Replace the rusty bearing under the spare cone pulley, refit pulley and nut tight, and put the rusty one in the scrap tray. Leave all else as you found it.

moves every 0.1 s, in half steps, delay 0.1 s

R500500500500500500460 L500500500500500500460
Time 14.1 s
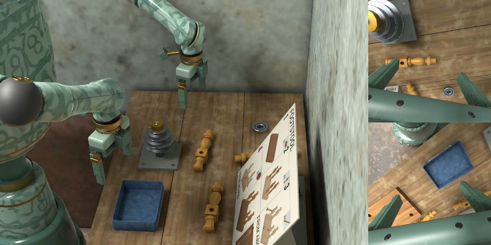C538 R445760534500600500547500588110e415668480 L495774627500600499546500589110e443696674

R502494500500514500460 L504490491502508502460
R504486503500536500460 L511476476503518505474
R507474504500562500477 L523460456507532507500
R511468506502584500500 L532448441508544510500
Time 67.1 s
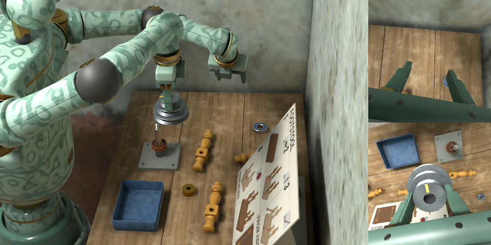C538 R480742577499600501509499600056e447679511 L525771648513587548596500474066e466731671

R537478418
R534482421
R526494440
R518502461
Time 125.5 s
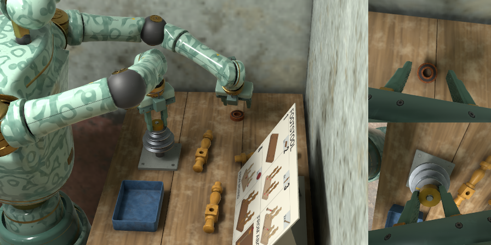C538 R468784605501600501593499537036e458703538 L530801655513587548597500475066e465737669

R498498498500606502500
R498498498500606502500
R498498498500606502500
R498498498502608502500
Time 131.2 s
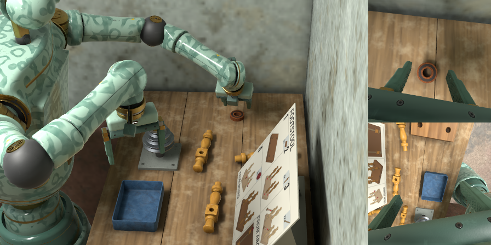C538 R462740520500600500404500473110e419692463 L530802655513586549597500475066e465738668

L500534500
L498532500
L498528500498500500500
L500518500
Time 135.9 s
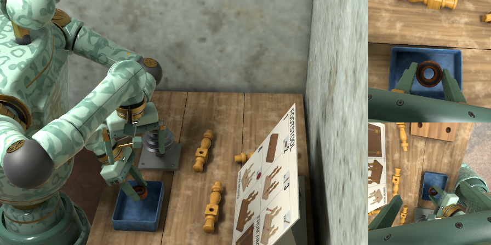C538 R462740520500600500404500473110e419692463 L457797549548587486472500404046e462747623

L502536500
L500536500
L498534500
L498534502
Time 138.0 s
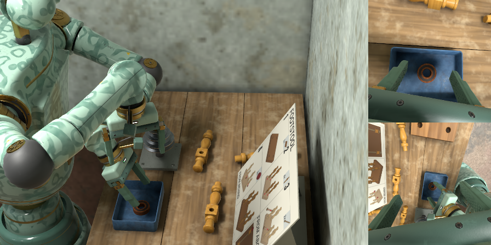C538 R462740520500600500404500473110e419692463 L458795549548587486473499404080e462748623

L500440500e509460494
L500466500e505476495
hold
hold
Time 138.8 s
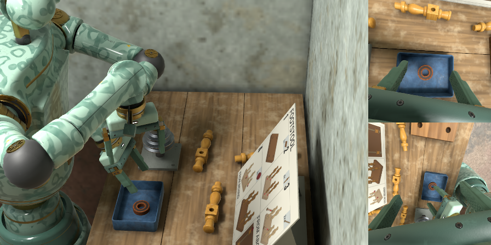C538 R462740520500600500404500473110e419692463 L458785549548587486473500404080e464740622

hold
hold
hold
hold
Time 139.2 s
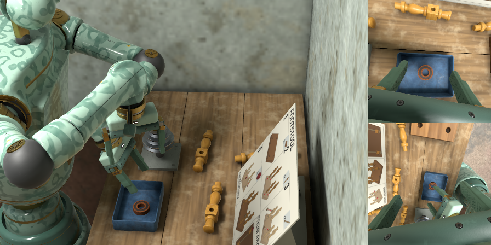C538 R462740520500600500404500473110e419692463 L458785549548587486473500404080e464740622

done
